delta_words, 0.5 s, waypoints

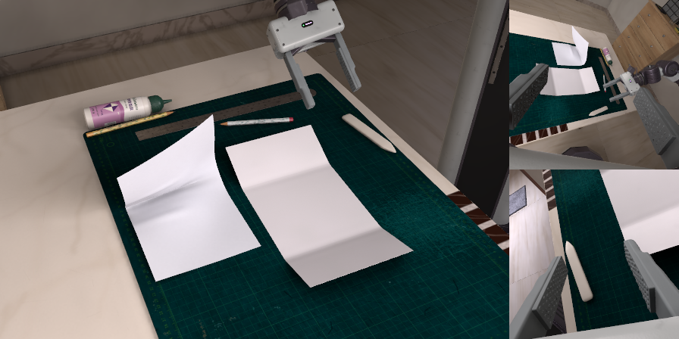R 116 502 764, 37 64 -68, -93 19 -33, 67. L 357 195 521, -90 40 19, 7 -30 95, 104. Camera 583, -1 65 76, 100 1 0

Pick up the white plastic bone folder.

R right 58 down 6 away 11 tipnear 1 ccw 15 tipleft 11 close 3 L right 0 tipaway 0
